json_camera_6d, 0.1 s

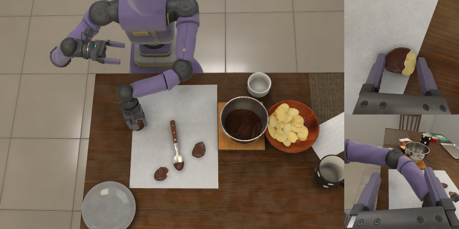R -185 -214 1689, 99 13 -6, -15 80 -59, 68. L -134 38 1877, 19 65 74, -98 19 9, 48. Camera 1762, -8 -36 -93
{"right": {"position": [-0.185, -0.214, 1.689], "rotation": [0.027, -0.588, -0.808, -0.147, 0.797, -0.585], "gripper": 0.068}, "left": {"position": [-0.134, 0.038, 1.877], "rotation": [0.080, 0.739, -0.669, -0.978, 0.189, 0.092], "gripper": 0.048}}

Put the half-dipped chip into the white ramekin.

{"right": {"position": [-0.185, -0.213, 1.689], "rotation": [0.028, -0.589, -0.808, -0.147, 0.797, -0.586], "gripper": 0.068}, "left": {"position": [-0.134, 0.035, 1.869], "rotation": [0.080, 0.739, -0.669, -0.978, 0.189, 0.092], "gripper": 0.048}}
